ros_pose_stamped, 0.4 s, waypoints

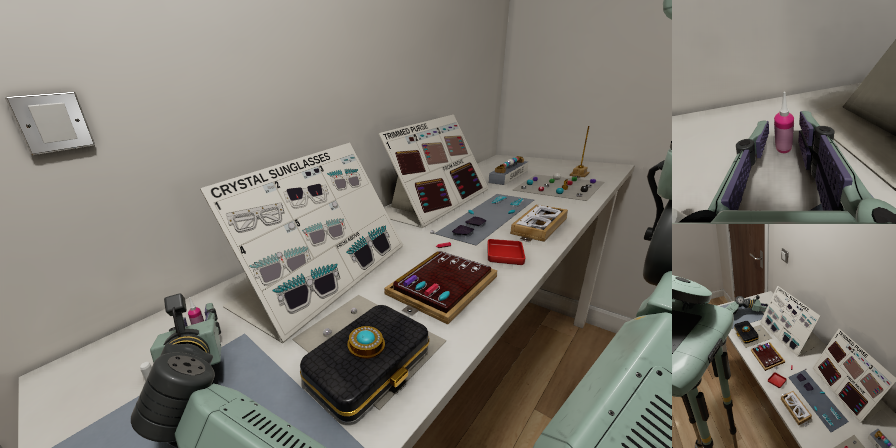R 909 -163 29, 37 -88 -29, -92 -39 0, 38. Base. Camera 595 309 401, 8 -92 -39, -99 -4 -10
pose: {position: {x: 0.9090, y: -0.1626, z: 0.0290}, orientation: {x: 0.671, y: -0.443, z: 0.495, w: 0.330}}
gripper: {position: 0.0384}
base: {forward: 0.0000, left: 0.0000, turn_left: 0.000}

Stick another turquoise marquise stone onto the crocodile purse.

pose: {position: {x: 0.8919, y: -0.1252, z: 0.0615}, orientation: {x: 0.693, y: -0.459, z: 0.463, w: 0.308}}
base: {forward: 0.0001, left: -0.0001, turn_left: 0.000}
